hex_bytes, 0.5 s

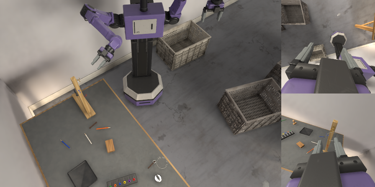R -300 1028 888, -63 35 -70, -78 -34 53, 40. L 453 862 1143, 0 100 0, -99 0 -10, 94. Base. Camera 1503, 0 84 54, 100 1 0

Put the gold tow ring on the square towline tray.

75385BB93644A678FF931800800800800800800000800800800
